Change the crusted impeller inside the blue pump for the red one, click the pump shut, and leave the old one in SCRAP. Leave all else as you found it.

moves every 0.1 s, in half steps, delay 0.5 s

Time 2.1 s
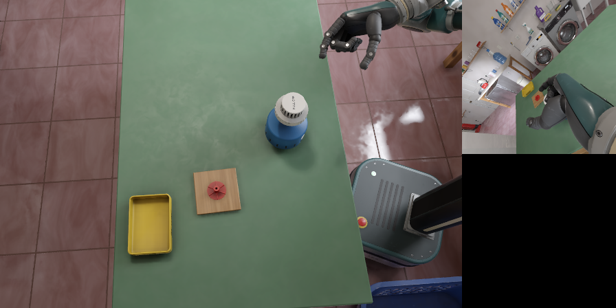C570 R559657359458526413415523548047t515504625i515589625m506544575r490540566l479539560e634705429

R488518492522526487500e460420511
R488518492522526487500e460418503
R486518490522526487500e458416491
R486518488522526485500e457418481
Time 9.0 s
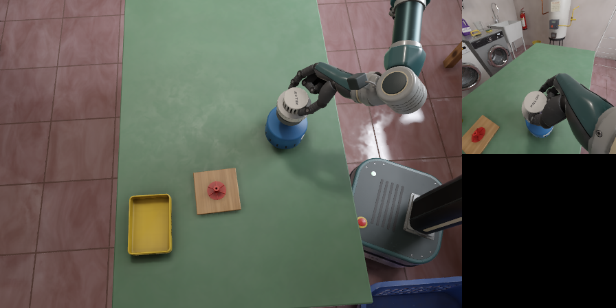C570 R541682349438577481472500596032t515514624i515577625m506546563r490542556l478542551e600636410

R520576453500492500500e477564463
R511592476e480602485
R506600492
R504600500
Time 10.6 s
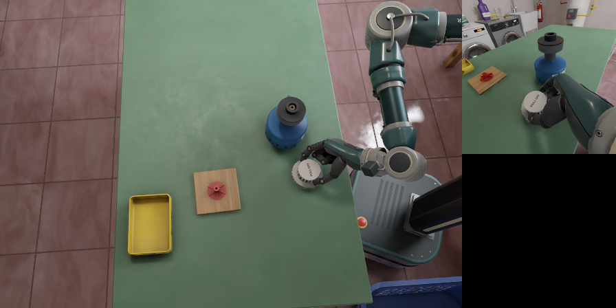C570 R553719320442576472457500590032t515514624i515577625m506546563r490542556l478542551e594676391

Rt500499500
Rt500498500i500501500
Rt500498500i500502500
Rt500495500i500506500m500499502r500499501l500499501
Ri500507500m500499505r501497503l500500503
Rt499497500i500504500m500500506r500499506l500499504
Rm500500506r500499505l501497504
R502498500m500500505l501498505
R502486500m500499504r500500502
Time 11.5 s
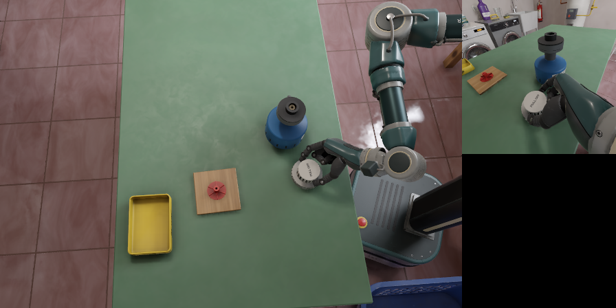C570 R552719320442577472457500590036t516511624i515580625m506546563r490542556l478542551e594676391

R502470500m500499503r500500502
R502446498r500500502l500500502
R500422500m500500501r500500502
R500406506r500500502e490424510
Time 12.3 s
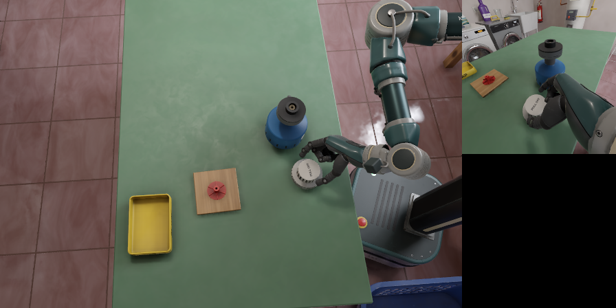C570 R552713320442577472457500590043t515507624i515586625m506544574r490540564l478539559e594673392

R487458586500514500500t500510500i500495500e540390557
R485480588500514498500t500504500i500495500e536446561
R485492582500514498500t500502500i500495500e528484555
R490502560500510500500i500497500
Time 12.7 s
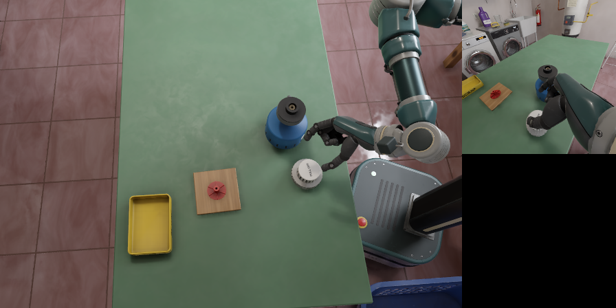C570 R552693325441576474459500591043t515507624i515586625m506544574r490540566l478539560e592654395

R495504536500506500500t501508499i501492499m500500498r500501498l501500498
R498502514t500499500i500499500m500500501r500501500l501500500
Rt500499500m500500501r500500501
Rt500498500
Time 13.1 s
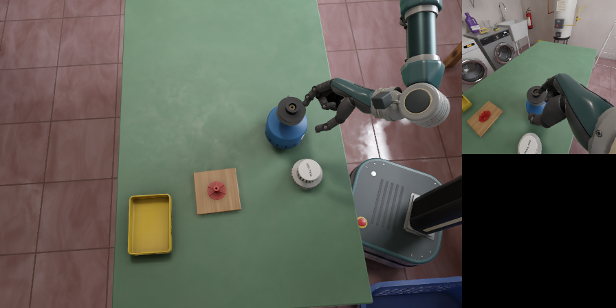C570 R548683343439576479468500595032t515515624i515580625m506544574r490540566l478539560e600632407

hold
hold
hold
hold
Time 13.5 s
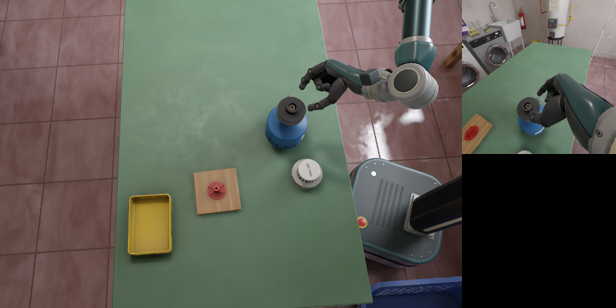C570 R547684353438577482473501596025t515519624i516574625m506544573r490541565l479539559e603632413

R488510494t500503500i500497500r500500499
R476522489t500507499i500493499m500500498r500500498l500500498
R470534487t500502500i500498500m500500499r500500499l500500499
R472538489t500506499i500495499m500500498r500500499l500500499
R484526492t500502501i500497501m500500501r500500501l500500501
R496510496t500503501
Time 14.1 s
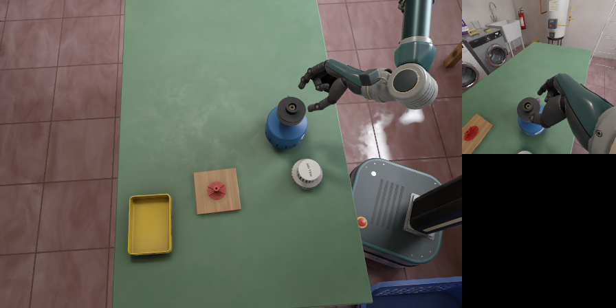C570 R546684352438577482473500596028t515517624i515576625m506544574r490540566l479539560e603632413

Rt500502501i500498501
Rt500504499i500495499
Rt500507499i500492498m500500497r500500497l500500498
Rt500505499i500495499
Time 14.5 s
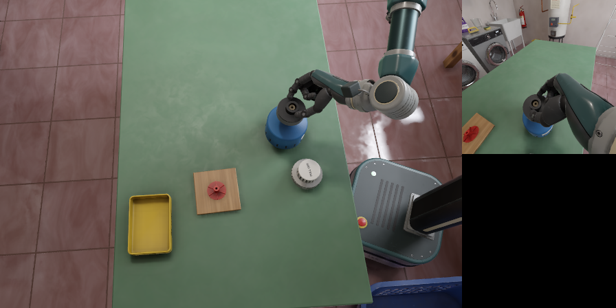C570 R540691350439577482473500596019t515523624i515571625m506544572r490540565l479539559e600636410

Rm500500497r500500497l501500497
Rm500500497r500501498
Rr500501498l500501498
hold
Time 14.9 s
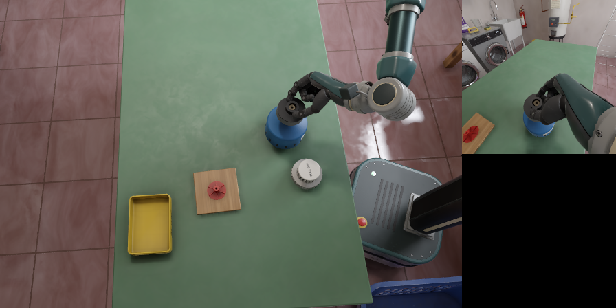C570 R540692350438577482473500596014t516526624i516567625m506543574r490540566l479539560e600637410

hold
R500488498
R502474500
R506462514500502500500
R513460532500506500500
R520472559502510500500
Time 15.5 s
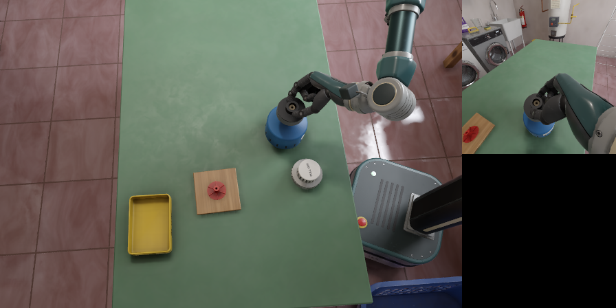C570 R540692350438577482473500596013t516527624i515566625m506544569r490541561l479540556e600637410

R525486581502512500500
R527502589500512500500
R525520585500512500500
R518550561500510500500
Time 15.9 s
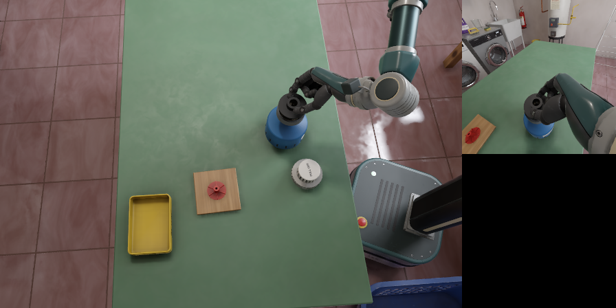C570 R540687352438577482473500596013t515527624i515566625m506544569r490541561l478540555e601635411

R511576534
R506594512502502500500
R504600502
R502598498
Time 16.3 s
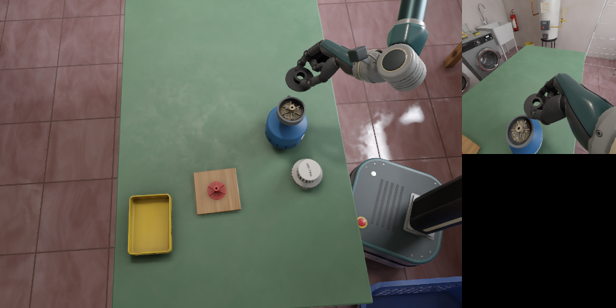C570 R545684368437577488481500598013t515527624i515566625m506544569r490541561l478540555e609633423

R502592498
R502572498
R502550496
R502530496
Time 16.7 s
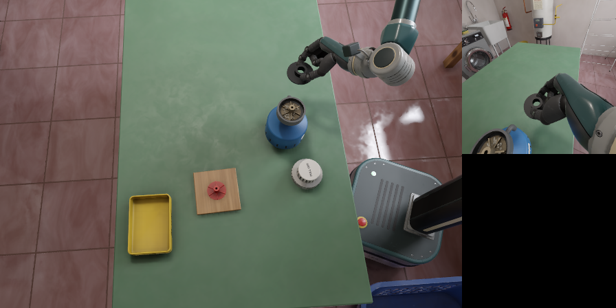C570 R548699378437577491486500599013t515527624i515566625m506544568r490541561l478540555e611641429

R502516498
hold
hold
Rt499501500i500498500
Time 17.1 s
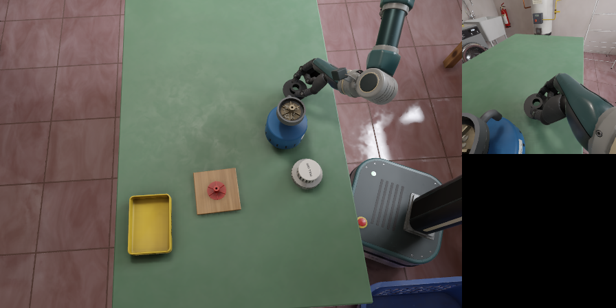C570 R548719378436577491486500599013t515527624i515566625m506544568r490541561l478540555e608653427

Rt499500500i499500500
Rt500499500i500501500
Rt500498500i500502500
Rt500497500i500503500
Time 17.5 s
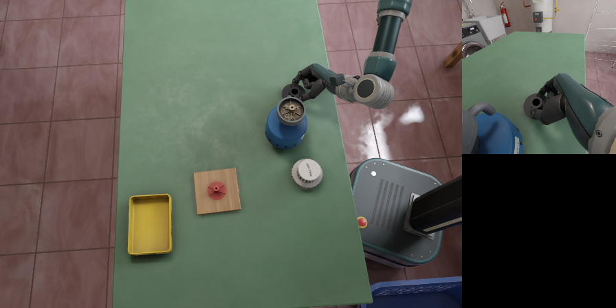C570 R548723378436577491486500599013t516527624i515566625m506544568r490541561l478540555e608655426

Rt500497500i500504500
Rt499494500i500508500m500500502r500500502l500500501
Rt499493500i500508500l500499502
Rt498493500i499507500m500500504r500499503l501499503
Rm500500504r500500502
R500494498r500500502l500500502
R500482498t499502500i499500500r500500502
R500460498t500508499i500494499m500500499r499500500l500500499
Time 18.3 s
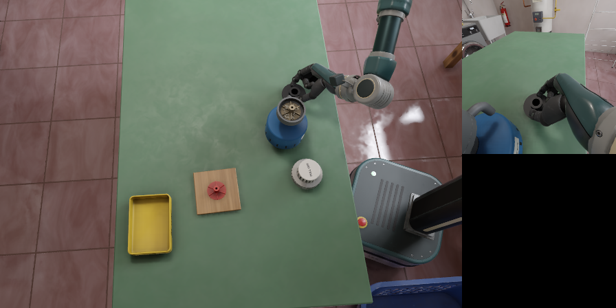C570 R548723378436577491486500599021t516522624i516572625m506543570r490541562l478540556e608655426

R502434496t501511499i501490499m500500497r500500497l501500497
R502414496t500499500i501500500m500500501r500500501l501500501
R502404496t500496501i500502501r500500502l500500502e514438506
R498402488l500500502
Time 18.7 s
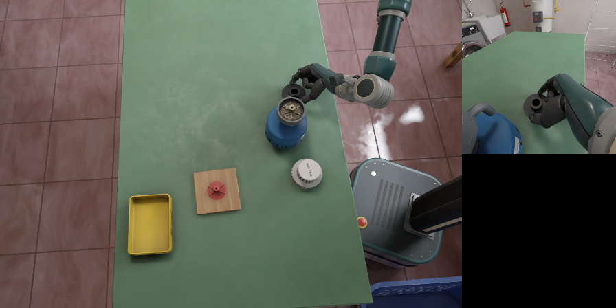C570 R548722378437577491486500599029t515517624i515577625m506543574r490540565l479539559e608655427

R497404472500496496500
R496418452502494492500t500505500i500495500
R492436430502490488500i500496499m500500499r500500499
R491458416502488486500t500502500i500498500m500501500r500499500
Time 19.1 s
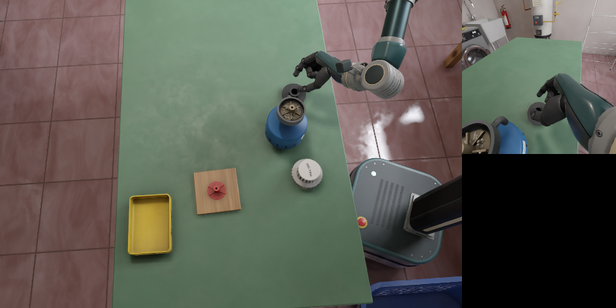C570 R548707378437577491486500599020t515523624i516572625m506543573r490540565l479539559e610648428

R491480414502488486500t500502500i500498500r500499500
R492496428502490488500t500506499i500494499m500500498r500500498l500500498
R496502450502492492500t500501500i500499500m500499500r500501500l501500500
R499502472m500500501l500500501
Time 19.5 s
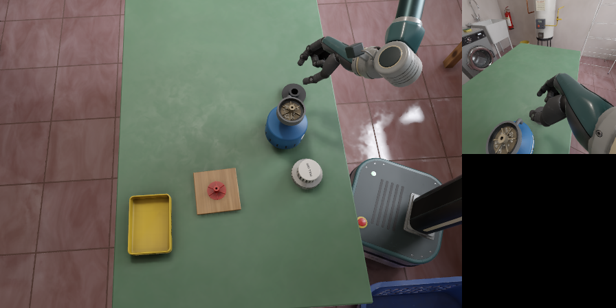C570 R547688371440579490482500598020t515522624i515571626m506543574r490540566l479539560e610635425

R500500488500498498500r500500501l500500501
hold
hold
hold
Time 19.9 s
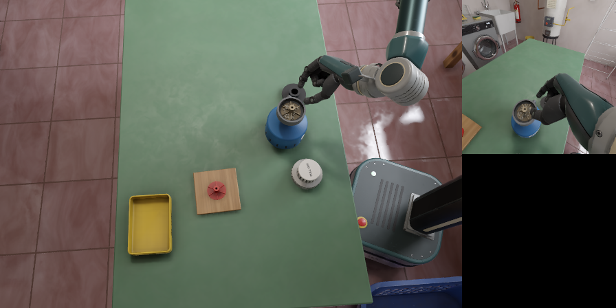C570 R545685354449585487475500597013t515527624i515567625m506544573r490540565l479539559e603631413

R502500498
hold
hold
R490512496t500502500i500499500
R480526493t500506499i500495499m500500499r500500499l500500499
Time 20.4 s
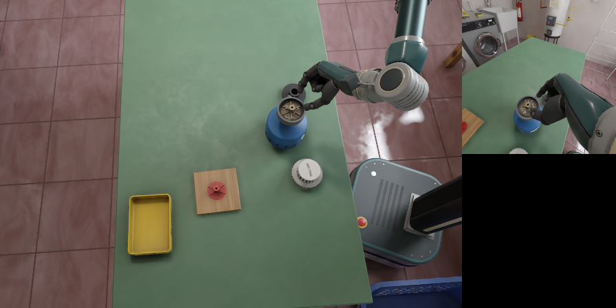C570 R545685352451586486473500596016t515525624i515569625m506544574r490540566l478539560e602631410

R476538491t500501500i500498500m500499500r500500501l501500500
R480540491t500503500i500498500m500500499r500501500
R490528494t500506499i500495499m500500498r500501498l500500498
R498512498t500503500i500496500m500500501r499500500l500500501
Rt500502500r500499501l500500501
Ri500498501
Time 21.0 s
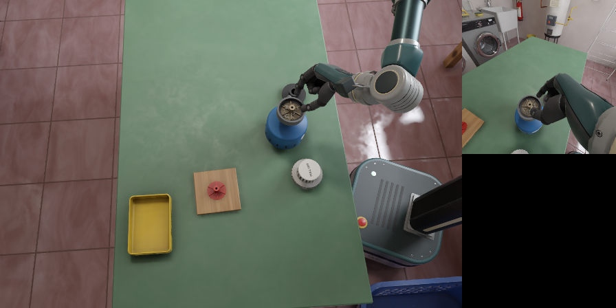C570 R543688351451586486473500596014t515527624i515568625m506544574r490540566l478539559e601633409

Rt500501500i500499500m500501500
Rt501506498i501494498m500500497r500501498l500500498
Rt500503500i500495500m499500500r500501500l501500500
Rt500498501i500498501m500500501
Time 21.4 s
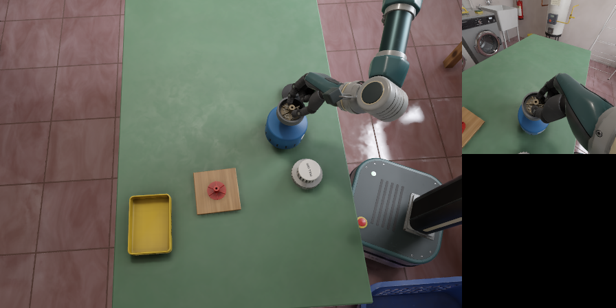C570 R540694351451586486473500596006t515532624i516563625m506543573r490541565l479539559e599636407

Rt500499500i500501500m500500501l500500501
R500500498t501505498i501497498m500500498r500500498l500500498
Rt501511497i501492497m500500497r500500497
Rm500500497r500500497l501500497
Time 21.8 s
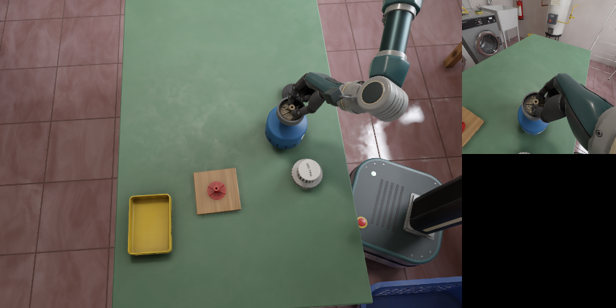C570 R540694351451586486473500596003t515534623i516560624m506544573r490540565l479539559e599636408

Rt500508498m500500497r500500497l501500497
Rm500500497r500500497
Rm500500497r500500497l500500498
R502498498t501508498m500500497r500500497l500500498
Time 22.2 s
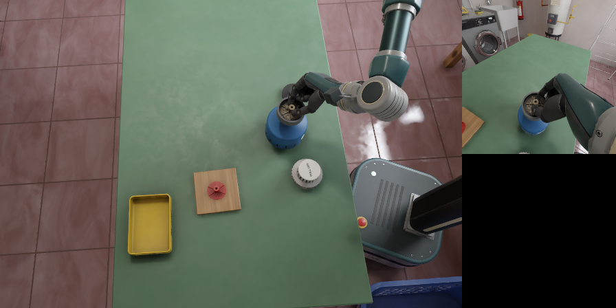C570 R540694351451586486473500596002t515534623i516559625m506544573r490541565l479539559e599636408

R502490498
R502478498m500500497r500501497l500501498
R502462498
R502452498m500500497l500501498
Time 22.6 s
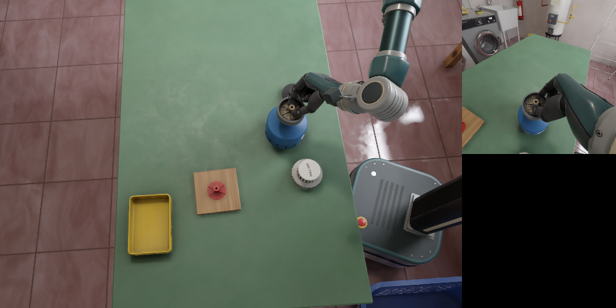C570 R540694351451586486473500596001t515535624i516558625m506544569r490540561l479539555e599636407

R500458498r499501499
R500472498
R502486496m500501499r499501499l500501499
hold
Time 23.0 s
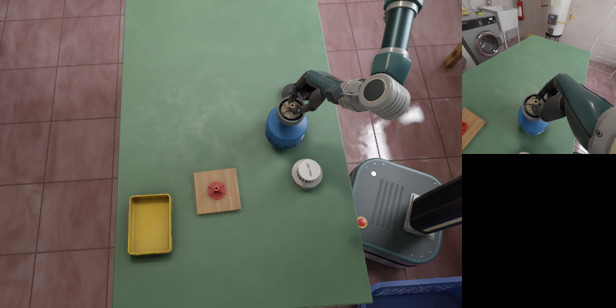C570 R540691351451586486473500596001t515535624i516558625m506544566r490541558l479540553e599635408

hold
R500500498
hold
B501500507
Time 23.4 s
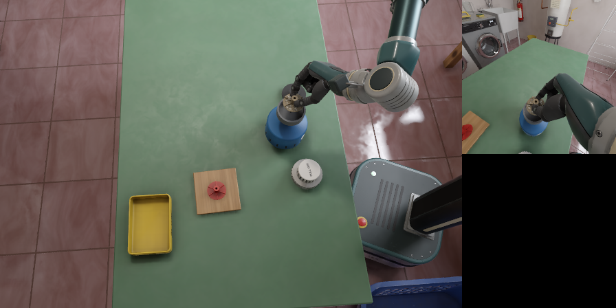C570 R540683351451586486473500596001t515535624i516558625m507544564r490542557l478541551e601631408

B504501518
B507501532
B509502544
B511502555
B513503563
B515503569
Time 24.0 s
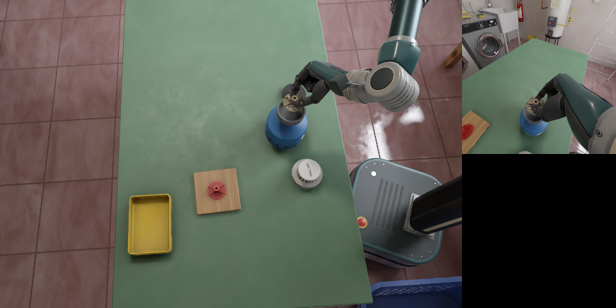C570 R540683350451586486473500596002t515535624i516558625m507545563r490542556l478542551e600631407

B516504573
B516504575
B515504575
B514504572
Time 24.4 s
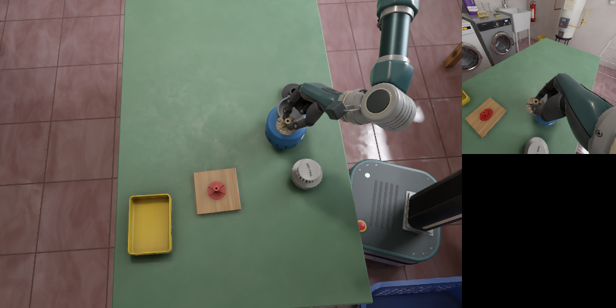C570 R534683333453586480461500592002t515535624i516558625m507545563r490542556l478542551e587631398

B513503567
B512502559
B511502549
B508502538
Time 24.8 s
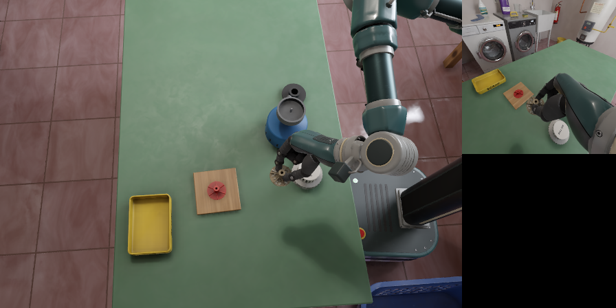C570 R530683303459586470442500581002t515535624i516558625m507545563r490542556l478542551e568631378

B505501526
B503500514
hold
hold
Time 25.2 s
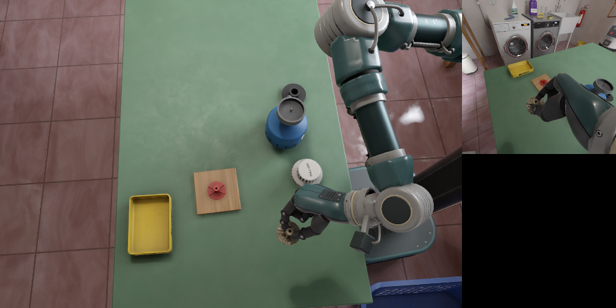C570 R533683275466586462426500568002t515535624i516558625m507545563r490542556l478542551e554631356

hold
hold
hold
R489504501
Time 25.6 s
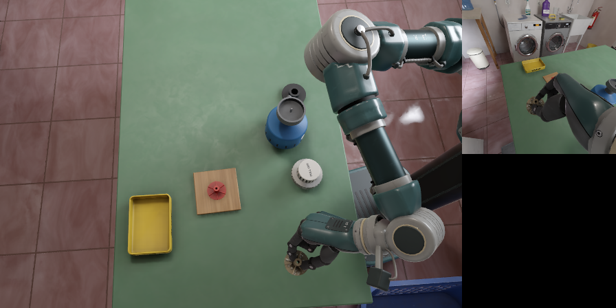C570 R535683263469586460421500561002t515535624i516558625m507545563r490542556l478542551e550631346

R471510508
R446522516500498500500
R424530521
R409536524
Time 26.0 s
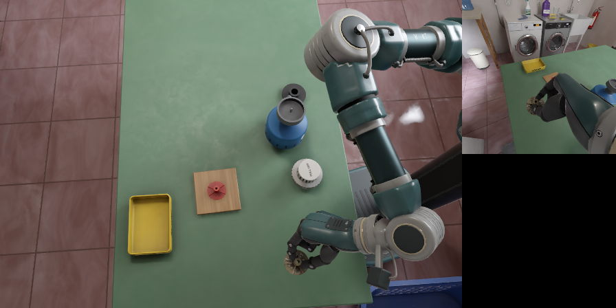C570 R535683264469586459421500561002t515535624i516558625m507545563r490542556l478542551e550631346

R405536526499498502500
R405536526
R405536526500498503500
R403536525
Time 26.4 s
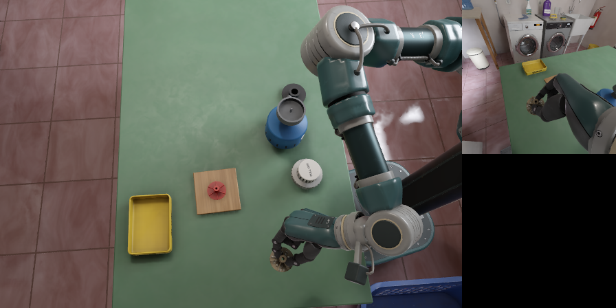C570 R526686266470586459420500560002t515535624i516558625m507545563r490542556l478542551e548632349

R403536525500498500500
R403536525500496500500
R403536525
R405536526
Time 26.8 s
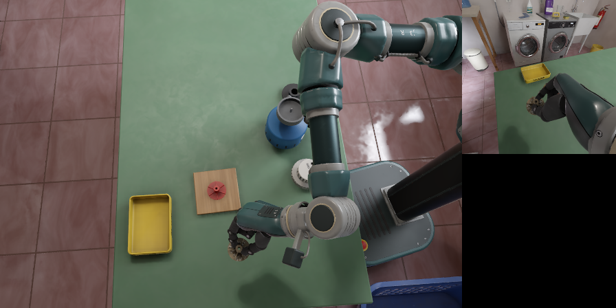C570 R505694272470586459420500560002t515535624i516558625m507545563r490542556l478542551e546638357

R405536526499498502500
R409534524
R417530521500498503500
R439520515
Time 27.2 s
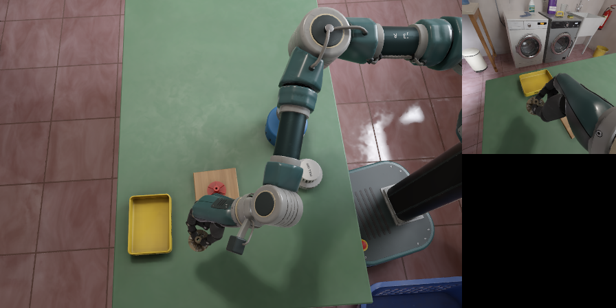C570 R483703277471586458418500558002t515535624i516558625m507545563r490542556l478542551e545645360

R463512508
R485504503
R498500499499500502500
hold
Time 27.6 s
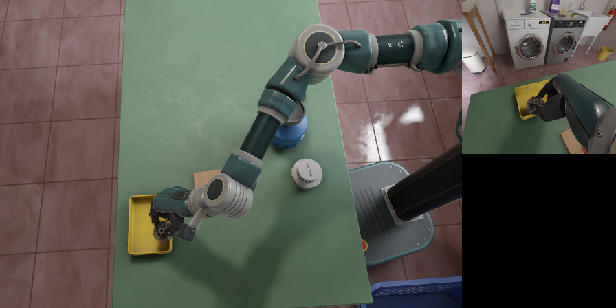C570 R462711283472586458418501557002t515535624i516558625m507545563r490542556l478542551e544653357

hold
hold
hold
R501512498
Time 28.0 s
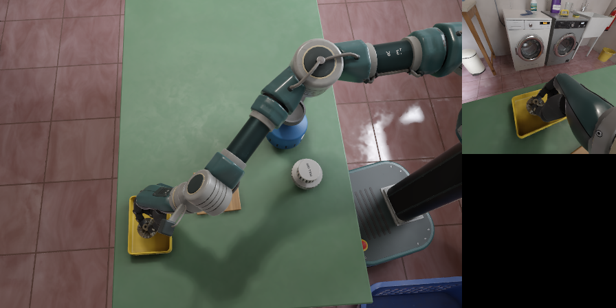C570 R454714285471586458417500556002t515535624i516558625m507545563r490542556l478542551e545657353

R497526498
R494536498
R496536499
R500526500
R502512501
hold
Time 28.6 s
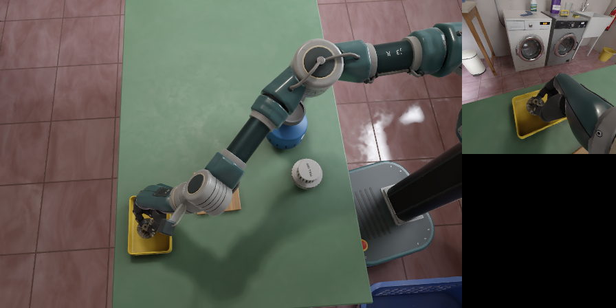C570 R454715285471586457417500556002t515535624i516558625m507545563r490542556l478542551e545658352

hold
hold
hold
Rt500504499i501496499
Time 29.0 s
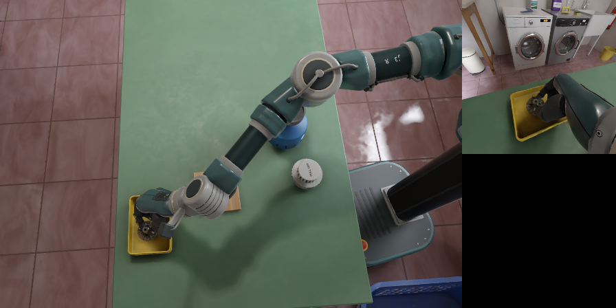C570 R453722285471586457417500556002t515535624i516558625m507545563r490542556l478542551e546662349

Rt499500500i500499500
Rt500499500i500501500
Rt500498500i499502500
Rt500498500i499502500
Rt500497500i500503500
Rt500497500i500503500m500500502r500499502l500499501
Rt500497500i500504500m500498504r500499504l500499504
Rm500499503l500499503
Rt500498500m500499506r500499506l501499505
R504492498m500500505
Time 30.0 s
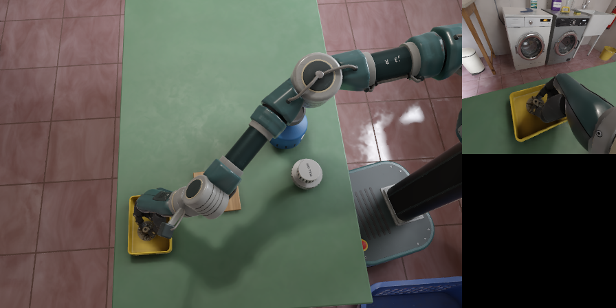C570 R452723285471586457417500556005t515532624i516561625m507545563r490542556l478542551e546663349

R506478499r500499505l500501503
R518468507499506502500t500497500i499503500m500501503r500500502l500500502
R541464520498514503500m500500502r500500502
R565468531496520505500m500500502
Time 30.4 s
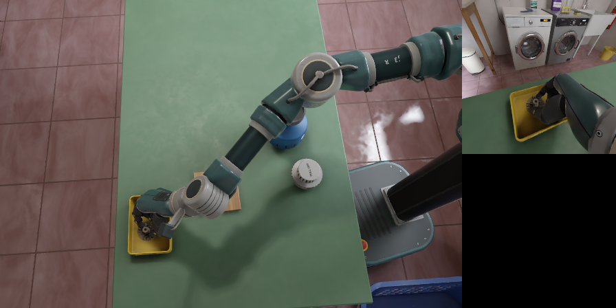C570 R453723285471586457417500556010t515529624i516565625m507544566r490541559l478540554e546663349

R583474541496526505500i500501500m499500502l501500501
R595484545496530505500
R599494549495532506500m500500501l501499501
R599500549495532506500
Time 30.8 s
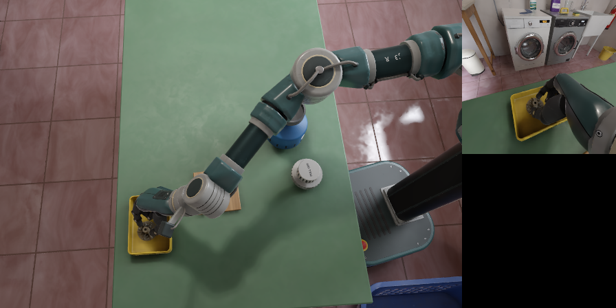C570 R454719285470585457418500558013t515527624i515566625m507544571r490540565l478540558e545660352

R599502549495532506500
R596502546495530503500
R593502544495530503500e502502520
R577502536496524505500e502502514
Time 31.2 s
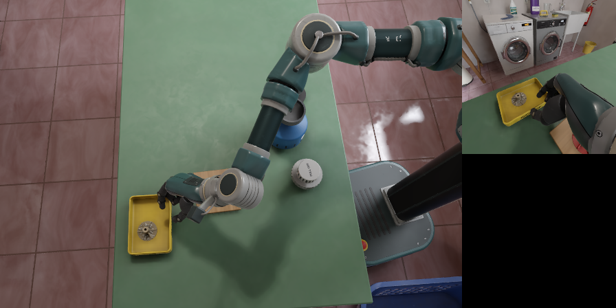C570 R470713294459583462431499572016t515525624i515569625m506544574r490540566l479540559e544653366

R552502524498516503500e502504504
R530504514500510500500
hold
R504498498
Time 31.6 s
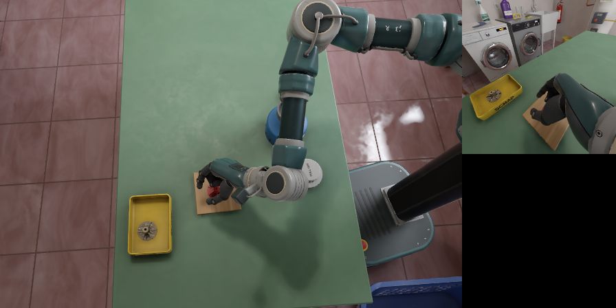C570 R490713305446579469449499586016t515525624i515569625m507543574r490540566l479539560e545652375

hold
hold
hold
hold
